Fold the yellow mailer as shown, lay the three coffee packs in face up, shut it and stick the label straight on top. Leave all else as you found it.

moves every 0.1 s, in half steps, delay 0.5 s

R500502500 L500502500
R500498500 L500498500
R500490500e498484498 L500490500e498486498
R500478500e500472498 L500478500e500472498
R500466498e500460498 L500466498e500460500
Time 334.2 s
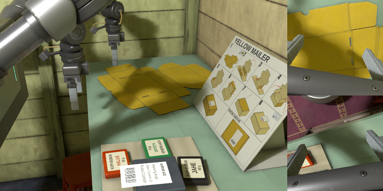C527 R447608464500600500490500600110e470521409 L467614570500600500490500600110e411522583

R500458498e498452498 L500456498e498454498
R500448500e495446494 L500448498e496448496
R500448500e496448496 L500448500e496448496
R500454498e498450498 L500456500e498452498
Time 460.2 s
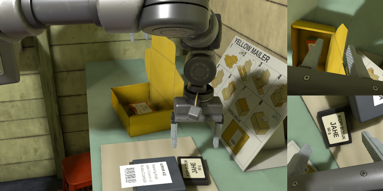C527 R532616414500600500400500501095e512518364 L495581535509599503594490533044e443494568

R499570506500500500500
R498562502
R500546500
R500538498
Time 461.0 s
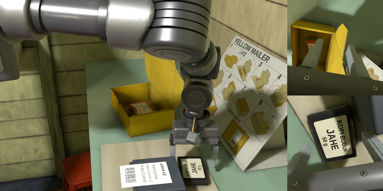C527 R532635416500600500400500501095e513529370 L495582535509599503594490533044e443493569

hold
R500502500
hold
hold
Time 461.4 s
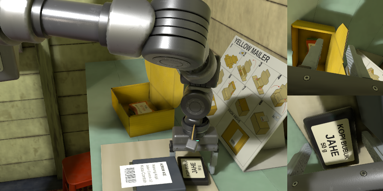C527 R532639416500600500400500501095e513533371 L495581535509599503594490533044e443493569

hold
hold
hold
hold
hold
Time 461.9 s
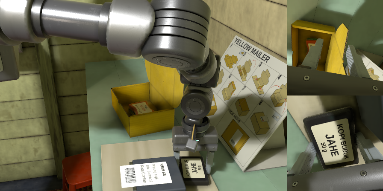C527 R532639416500600500400500501067e513532371 L495581535509599503594490533044e443493569

R500502500500500500494
R500500500
R500494500
R500484500
R500472500
R500468500
R500480498
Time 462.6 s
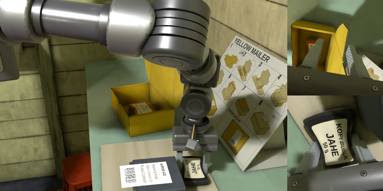C527 R532639416500600500400500501053e513532371 L495581535509599503594490533044e443493569

hold
hold
R500482500
R500464500
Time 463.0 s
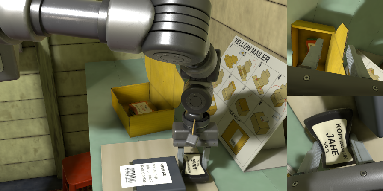C527 R532635416500600500400500501052e513530370 L495581535509599503594490533044e443493569

R500470500
hold
hold
hold
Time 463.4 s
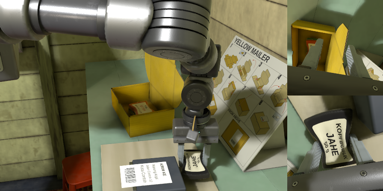C527 R532633415500600500400500501052e513529369 L495581535509599503594490533044e443493569

R500502500
hold
R498496500
R500478500
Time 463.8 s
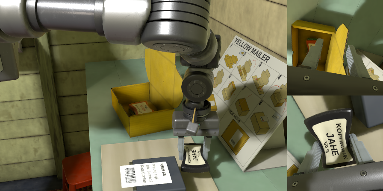C527 R532628416500600500400500501052e513525368 L495581535510599503594490533044e443493569

R498456502
R488436515500498498500
R471430531500496498500
R450450556500492498500e503460532
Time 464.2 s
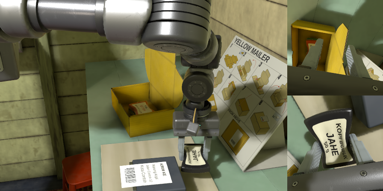C527 R532628415500600500400500501052e513525368 L495581535509599503594490533044e443493569

R433480573500488496500e510478553
R426498582500488496500e511492569
R426502584502488496500e508496580
R431504588502488496500
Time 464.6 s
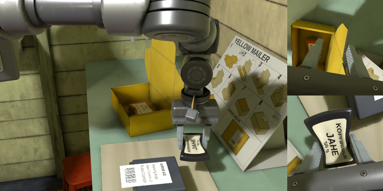C527 R530618417501600500400501500052e513521367 L496581535509600503594490533044e443493569

R439500593502486496500
R450500600502486496500
R463500605502488496500
R469502608502488496500e482494613
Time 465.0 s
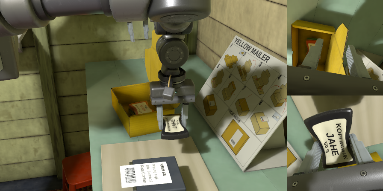C527 R517613432504600500400504493052e514516376 L495582535509599503594490533044e444493569

R471502608502488496500
R471500608501486494500
R471500608501486494500
R471504608502488496500
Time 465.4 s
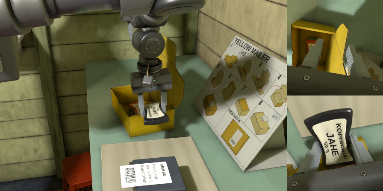C527 R505613452507600502402507483052e515517396 L495581535509599503594490533044e443493569

R475512603502488498500
R486542578500492502500e463522572
R497570551499494506500e473544549
R507576523499498506500
